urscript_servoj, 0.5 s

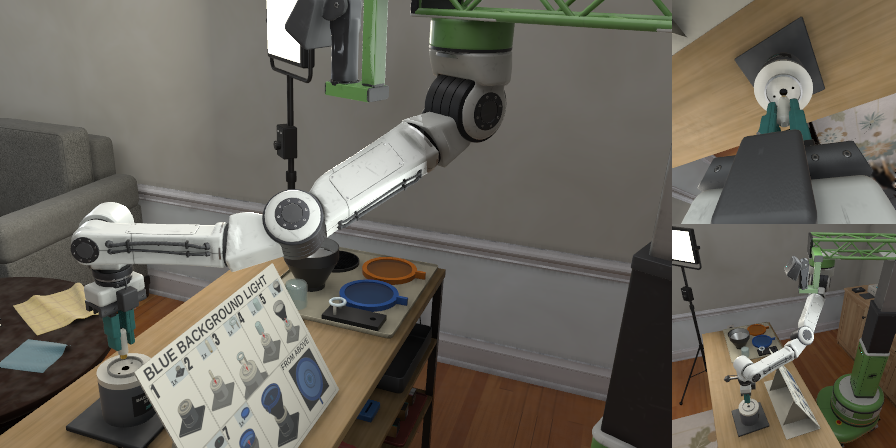R joints -76 59 53 45 -43 -90 -145, 712 502 973, 0 0 -100, -11 99 0, 18. Torso joints 596. Base. Camera -285 984 1608, 64 -68 -36, -72 -69 1
servoj([-1.3217, 1.0309, 0.9248, 0.7777, -0.7550, -1.5657, -2.5269])
rq_move(206)
set_torso([0.596])
set_base([0.000, 0.000, 0.0000])

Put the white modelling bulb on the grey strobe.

servoj([-1.3123, 1.0232, 0.9201, 0.7540, -0.7475, -1.5441, -2.5180])
rq_move(214)
